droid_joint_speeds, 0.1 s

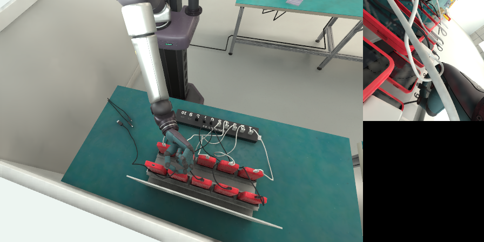R joints -17 60 6 87 -22 -54 -86, 724 302 214, 100 3 -2, -3 100 -7, 2, tips 18 34 106, 19 57 109, 7 45 63, -10 43 56, -22 41 51. Torso joints 743. Base. Camera 796 372 754, -42 -18 -89, -28 96 -6

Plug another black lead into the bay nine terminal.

[-0.02, -0.03, -0.02, 0.03, -0.01, 0.10, 0.00, 1.00, 0.000, 0.000, 0.000, 0.000, 0.000, 0.000, 0.000, 0.000, 0.000, 0.000, 0.000, 0.000, 0.000, 0.000, 0.000, 0.000, 0.000, 0.000, 0.00]
